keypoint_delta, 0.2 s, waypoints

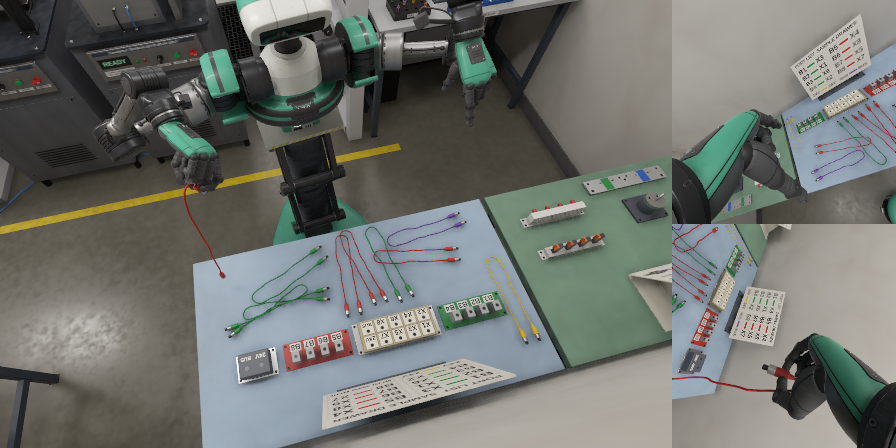R -297 601 398, -17 70 -70, 97 0 -24, 3, tips 19 33 107, 18 57 109, 7 45 63, -10 43 56, -22 42 51. L 264 610 636, -1 100 0, -34 0 94, 72, tips 15 12 123, 16 -105 124, 6 -44 75, -10 -40 66, -21 -39 59. Base. Camera 2021, -3 88 47, 100 3 0

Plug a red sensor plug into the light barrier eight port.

R500500500504500499496500501t500506497i502492496r500500500l500500500 L500500500502500496499500504t500500500i501500500m500500501r500500501l500500500
